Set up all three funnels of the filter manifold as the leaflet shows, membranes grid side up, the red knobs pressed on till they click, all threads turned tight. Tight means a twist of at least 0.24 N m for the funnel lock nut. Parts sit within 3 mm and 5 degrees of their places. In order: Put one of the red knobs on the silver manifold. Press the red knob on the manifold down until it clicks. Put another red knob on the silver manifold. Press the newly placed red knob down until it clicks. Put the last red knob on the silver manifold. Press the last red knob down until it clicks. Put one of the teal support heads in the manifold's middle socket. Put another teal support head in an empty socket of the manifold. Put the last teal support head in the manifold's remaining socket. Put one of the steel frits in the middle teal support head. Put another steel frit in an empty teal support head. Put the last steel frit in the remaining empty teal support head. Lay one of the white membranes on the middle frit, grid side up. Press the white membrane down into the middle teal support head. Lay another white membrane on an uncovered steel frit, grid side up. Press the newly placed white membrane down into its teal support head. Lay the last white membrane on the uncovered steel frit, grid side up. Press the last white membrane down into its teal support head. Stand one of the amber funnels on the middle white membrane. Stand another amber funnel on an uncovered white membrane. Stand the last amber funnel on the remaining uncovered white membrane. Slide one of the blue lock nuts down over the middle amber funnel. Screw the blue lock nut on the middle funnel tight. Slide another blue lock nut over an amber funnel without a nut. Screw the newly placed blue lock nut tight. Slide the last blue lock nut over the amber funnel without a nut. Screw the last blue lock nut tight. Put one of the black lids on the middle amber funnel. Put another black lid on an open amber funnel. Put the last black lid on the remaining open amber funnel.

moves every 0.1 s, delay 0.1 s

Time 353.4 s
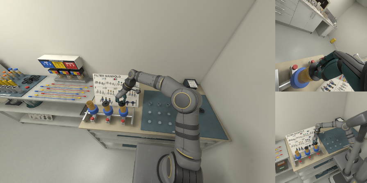C547 R474631346499600499410499457010t513528605i518551606m504549606e547568302

R501512500
R501508500
hold
hold
hold
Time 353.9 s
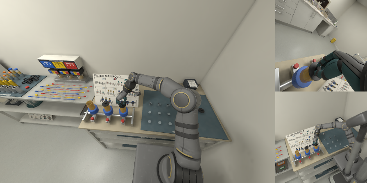C547 R474635346499600500410499457011t514527605i518552606m504549606e547569303

Rt500503499i500498499m500499500
R501499500t500499500i500499500m500499500
Ri500501500m500501500
R501496500t500498500i500502500m500502500
R502486500t500498500i500503500m500503500
R506475500500502500500t500497500i500503500m500503500
R520473502499508500500t500493500i500507500m500508500
R537479504498516499500i500506499
R550492505498521499500t499496499
